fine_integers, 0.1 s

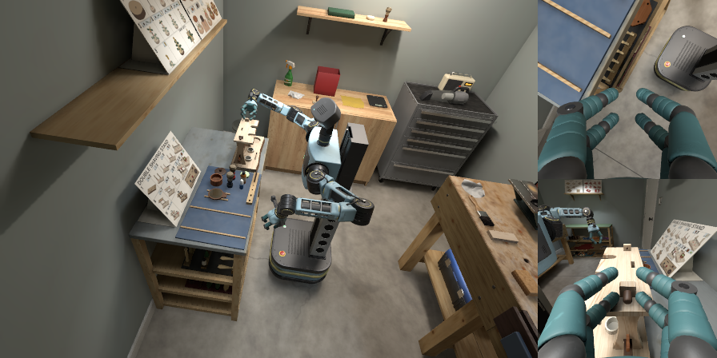R 497 -280 242, 1 99 -15, 100 -1 0, 21, tips 19 -19 131, 19 18 131, -19 19 132, -19 -19 131. L 263 419 103, 24 -26 -93, -87 -48 -9, 21, tips 19 18 131, 19 -19 131, -19 -19 131, -19 18 131. Base. Camera 288 1273 1155, 1 -74 -67, -99 -11 11
49750,-28028,24193,-13255,-13163,-11461,2070,1869,-1858,13134,1857,1832,13125,-1857,1858,13154,-1857,-1854,13148,26313,41913,10288,25665,-15473,5307,2094,1856,1841,13130,1857,-1873,13123,-1857,-1895,13137,-1857,1840,13116,0,0,0

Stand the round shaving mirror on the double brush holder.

49748,-28029,24197,-13253,-13164,-11463,2110,1870,-1873,13131,1857,1864,13121,-1857,1886,13150,-1857,-1881,13143,26306,41907,10290,25652,-15459,5299,2118,1856,1883,13158,1857,-1866,13148,-1857,-1901,13132,-1857,1823,13113,2,7,1
